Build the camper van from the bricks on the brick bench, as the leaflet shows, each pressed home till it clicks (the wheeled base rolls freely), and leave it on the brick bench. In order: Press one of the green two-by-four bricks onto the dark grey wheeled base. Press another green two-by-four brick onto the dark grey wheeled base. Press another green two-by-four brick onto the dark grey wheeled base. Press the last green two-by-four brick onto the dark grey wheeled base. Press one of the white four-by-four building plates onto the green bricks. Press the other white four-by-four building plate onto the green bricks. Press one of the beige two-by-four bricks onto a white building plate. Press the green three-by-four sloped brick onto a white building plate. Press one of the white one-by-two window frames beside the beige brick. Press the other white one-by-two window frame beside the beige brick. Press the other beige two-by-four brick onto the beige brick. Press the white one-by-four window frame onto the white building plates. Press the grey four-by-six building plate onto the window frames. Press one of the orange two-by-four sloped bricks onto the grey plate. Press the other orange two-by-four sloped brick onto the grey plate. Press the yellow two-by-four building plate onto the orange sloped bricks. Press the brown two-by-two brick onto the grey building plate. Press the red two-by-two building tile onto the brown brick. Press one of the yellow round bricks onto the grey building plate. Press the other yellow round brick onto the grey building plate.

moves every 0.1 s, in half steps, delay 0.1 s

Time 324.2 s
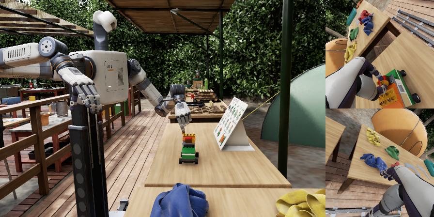C508 R437528449500600500588500453096t515488623i521606624m504606625r487607622l472604602e336489477 L526575559521598499507500600004t517468624i517442626m507455564r490458557l478459551e501561656

L496506486500500502500
L490512470
L487516464
L492518472498500500500
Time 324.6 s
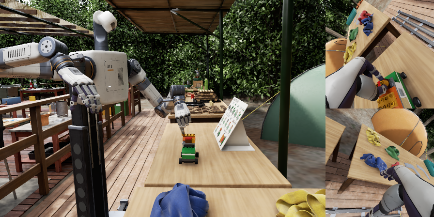C508 R437528449500600500588500453096t515488623i521606624m504606625r487607622l472604602e336489478 L525577556520598499507500600004t517468624i517442626m507455564r490458557l478459551e501562653

L496524484
L502532496
L504528500
L506520500
